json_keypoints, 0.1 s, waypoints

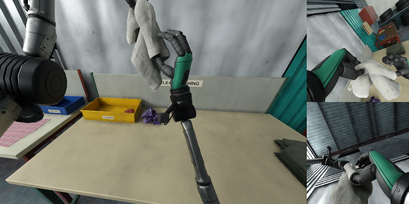R 457 26 1400, 47 66 59, -34 -49 81, 30, tips 15 24 124, 21 69 125, 4 69 125, -13 70 121, -28 72 109. L 523 86 1504, 22 -43 -88, -39 78 -48, 4, tips 22 -31 125, 24 -52 126, 4 -48 126, -13 -47 122, -28 -88 110. Base. Head 6 24. Camera 122 9 1391, 88 9 -47, 10 -100 -1
{"right": {"points": [400.5, -52.9, 1329.1, 465.2, 37.9, 1380.0, 448.3, 13.6, 1420.4], "thumb": [14.9, 24.3, 124.3], "index": [21.1, 69.3, 125.3], "middle": [4.0, 69.5, 125.2], "ring": [-12.5, 69.9, 121.5], "little": [-28.0, 71.9, 109.1]}, "left": {"points": [497.2, 137.7, 1608.9, 518.3, 95.2, 1498.0, 527.7, 76.3, 1509.7], "thumb": [21.6, -30.5, 125.4], "index": [23.5, -51.7, 126.1], "middle": [3.8, -47.6, 125.7], "ring": [-12.5, -47.1, 122.0], "little": [-27.8, -88.0, 109.6]}, "base": [0.0, 0.0, 0.000], "head": [0.098, 0.421]}

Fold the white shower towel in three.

{"right": {"points": [399.8, -53.2, 1329.8, 463.4, 35.3, 1383.9, 450.0, 16.1, 1416.2], "thumb": [14.9, 29.3, 124.3], "index": [21.1, 64.3, 125.3], "middle": [4.0, 64.5, 125.2], "ring": [-12.5, 64.9, 121.5], "little": [-27.0, 66.9, 109.1]}, "left": {"points": [495.5, 137.1, 1608.7, 517.9, 93.2, 1498.8, 526.0, 77.2, 1508.7], "thumb": [18.5, -60.3, 113.4], "index": [18.9, -33.5, 118.5], "middle": [4.7, -40.2, 121.5], "ring": [-12.5, -48.0, 121.8], "little": [-27.4, -87.8, 109.1]}, "base": [-0.4, 0.0, 0.000], "head": [0.096, 0.426]}
